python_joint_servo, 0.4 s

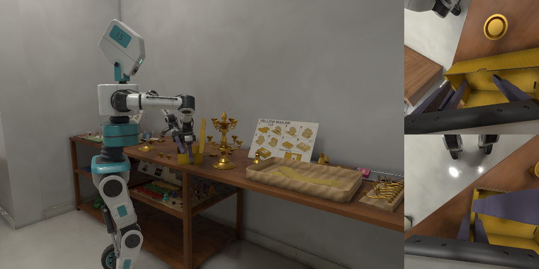R joints 88 15 -112 91 81 -67 96, 460 -44 33, 11 -2 -99, 27 96 1, 9. L joints 93 37 -122 112 68 -29 62, 439 32 62, 22 -50 -84, 45 81 -37, 128. Torso joints 398. Base. Camera -58 -1588 483, 35 92 -17, 93 -36 0
right.servo_j([1.538, 0.265, -1.959, 1.597, 1.407, -1.173, 1.668])
right.gripper.move(0.009)
left.servo_j([1.616, 0.640, -2.122, 1.955, 1.191, -0.510, 1.079])
left.gripper.move(0.128)
torso.move(0.398)
base.move(0.000, 0.000, 0.000)

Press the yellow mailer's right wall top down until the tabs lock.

right.servo_j([1.534, 0.260, -1.961, 1.591, 1.410, -1.181, 1.672])
right.gripper.move(0.000)
left.servo_j([1.637, 0.645, -2.120, 1.970, 1.207, -0.536, 1.094])
left.gripper.move(0.127)
torso.move(0.396)
